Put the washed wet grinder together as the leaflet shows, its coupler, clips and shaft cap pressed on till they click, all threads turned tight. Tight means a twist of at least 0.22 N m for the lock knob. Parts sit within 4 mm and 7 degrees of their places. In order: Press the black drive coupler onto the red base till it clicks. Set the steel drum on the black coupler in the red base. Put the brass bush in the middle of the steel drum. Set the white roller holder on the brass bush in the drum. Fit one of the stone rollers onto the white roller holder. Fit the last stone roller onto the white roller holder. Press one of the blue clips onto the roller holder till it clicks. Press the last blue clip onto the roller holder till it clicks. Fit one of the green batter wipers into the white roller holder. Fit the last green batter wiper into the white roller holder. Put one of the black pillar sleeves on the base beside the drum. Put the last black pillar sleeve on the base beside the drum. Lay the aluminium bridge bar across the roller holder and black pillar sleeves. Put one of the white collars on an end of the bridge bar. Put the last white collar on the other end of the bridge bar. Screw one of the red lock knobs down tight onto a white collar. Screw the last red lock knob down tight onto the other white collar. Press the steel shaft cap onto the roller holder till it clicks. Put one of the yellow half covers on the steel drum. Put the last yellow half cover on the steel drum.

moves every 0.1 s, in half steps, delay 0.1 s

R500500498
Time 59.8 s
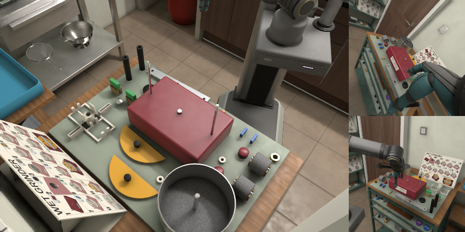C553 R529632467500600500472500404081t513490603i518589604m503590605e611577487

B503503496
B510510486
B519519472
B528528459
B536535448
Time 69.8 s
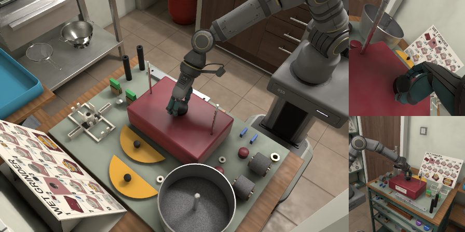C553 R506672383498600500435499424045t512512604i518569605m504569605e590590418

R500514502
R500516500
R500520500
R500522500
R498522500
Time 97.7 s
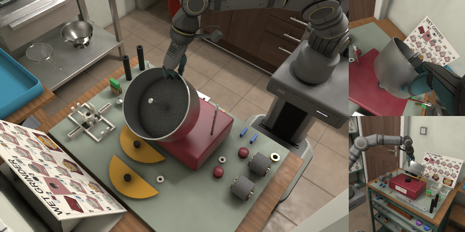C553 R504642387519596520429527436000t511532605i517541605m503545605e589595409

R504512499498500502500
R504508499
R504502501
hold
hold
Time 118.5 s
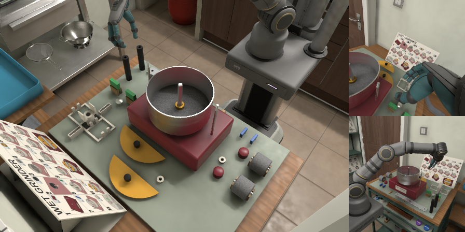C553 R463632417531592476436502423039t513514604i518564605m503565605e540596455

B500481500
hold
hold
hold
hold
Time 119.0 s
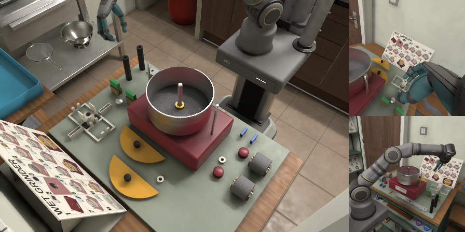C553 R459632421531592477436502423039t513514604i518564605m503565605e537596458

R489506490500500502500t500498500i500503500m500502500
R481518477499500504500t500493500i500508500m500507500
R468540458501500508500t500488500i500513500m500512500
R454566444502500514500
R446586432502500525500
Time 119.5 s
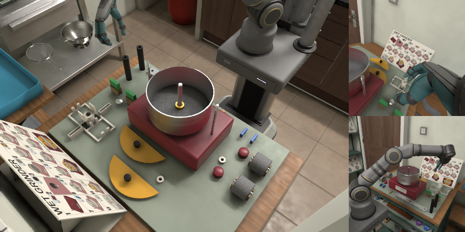C553 R456634419529593477436501423051t513508604i518571606m503571605e535598457

R441600428503502533500
R439608427503504543500
R439612427502506547500
R435612429502508547500
R432610432503508543500
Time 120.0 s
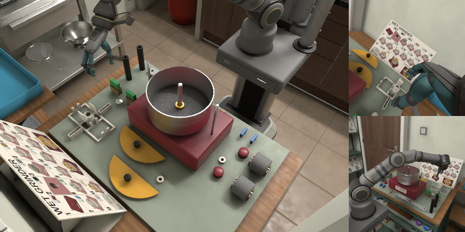C553 R442656403504598478436486424063t513502604i518577606m503577605e531607450

R434604433503506533500
R440594435502506525500
R453576450501504516500
R469558465
R485536481
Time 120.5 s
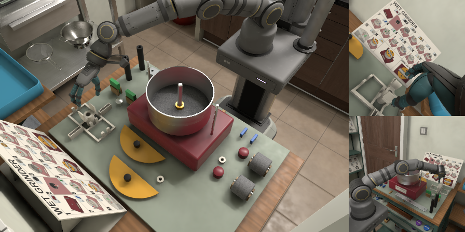C553 R431674392486597481437476426063t513502604i518577606m503577605e525621445

hold
hold
hold
hold
R496516501
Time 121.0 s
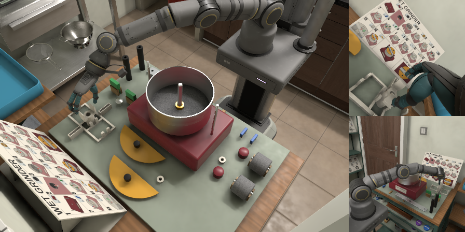C553 R429678389484597481437475426063t513502604i518577606m503577605e524627444

R496532501498500502500
R496540501
R498534500
R500524500
hold
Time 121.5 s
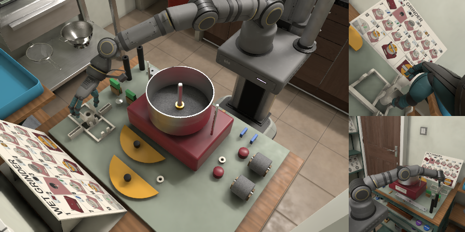C553 R428685389483596480437474427063t513502604i518577606m503577605e523630445

hold
Rt500505500i500498500m500497500
Rt500507500i500496500m500495500
Ri500496500
Rt500506500i500496500m500495500
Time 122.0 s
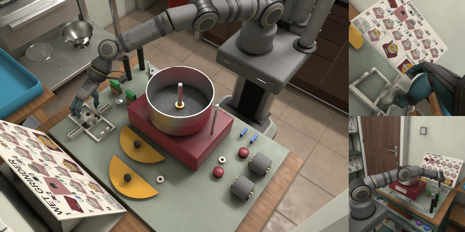C553 R428685389483596480437474427056t513506604i518575605m503574605e522631445

Rt500501500i500496500m500495500
Ri500496500m500495500
Ri500496500m500495500
Ri500495500m500501500
Rm500501500
Rt500506500i500498499m500498499
Rt501517499i500491499m500493499
Rt502527496i499485498m500490498
R500496500t502529494i499483497m501490498
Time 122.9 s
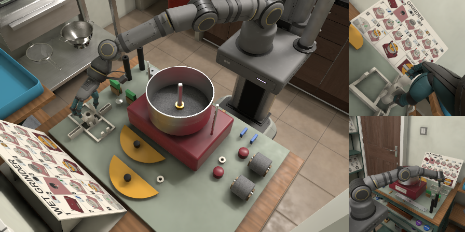C553 R428685389483596480437474427047t513509604i518568605m503569605e522631445

R500492500t502529494i499482497m501489498
R500486500i500481497
R500476500
R500466500i500482497
R500462500
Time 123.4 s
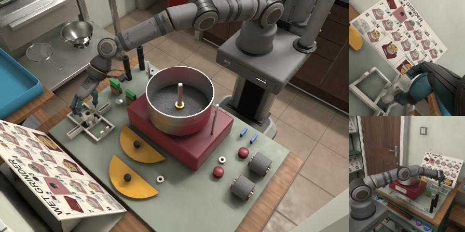C553 R428683389483596480437474427046t513509605i518567605m504568605e523630445

R500464500
R500472500
hold
hold
hold
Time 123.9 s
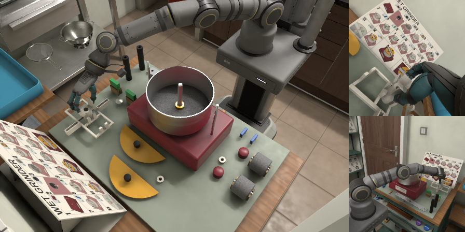C553 R428678389483596480437474427046t513509605i518567605m504568605e523627445

hold
R502482500
R504464499
R515434494
R528410490
R545390485e547414483
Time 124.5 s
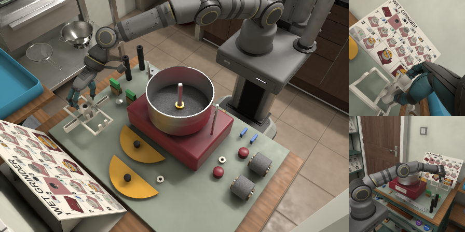C553 R430670389483596480437473427046t513509605i518567605m504568605e525621444

R560380481
R573378477
R581380477
R587384478502500498500
R591388478
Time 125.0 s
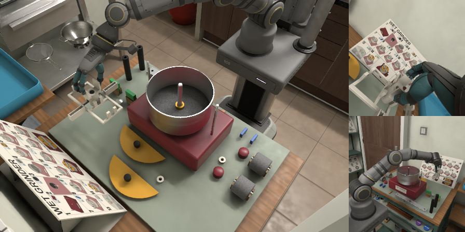C553 R442648384483596480437473427046t513509605i518567605m504568605e536606442

R596392481
R604398484502500498500
R611408492
R620420499503502496500
R628440511t503529493
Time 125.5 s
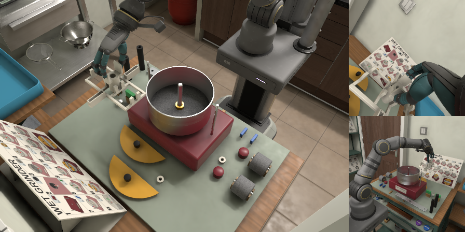C553 R462628381483597481437474427046t513509605i518567605m504568605e553590444

R635462518
R639482521502500498500
R639498517
R632510511
R619516505
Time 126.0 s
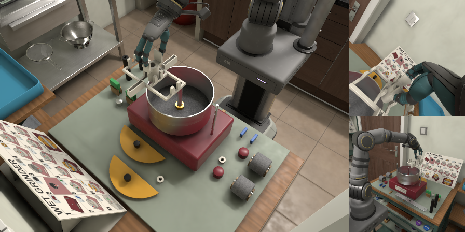C553 R492622384484597482436476427046t514509604i518567605m504568605e574578464

R593520503
R565522500
R535516500
hold
R504502499
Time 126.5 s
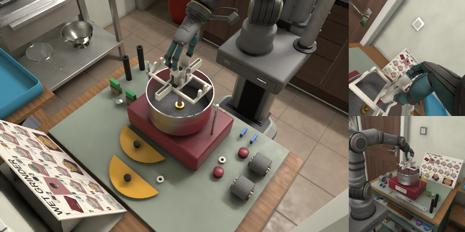C553 R505626384484597482436476427046t514509604i518567605m504568605e577577473

hold
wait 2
R498504500502498498500
R498508500502496500500
R498514498
R498520500
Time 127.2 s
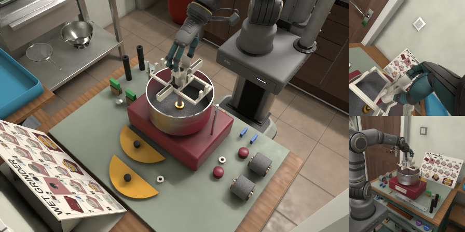C553 R506627384485597483437477426046t514509604i518567605m504568605e577577472

R500526500
R500534500
R500546500
R498562500
R498572500
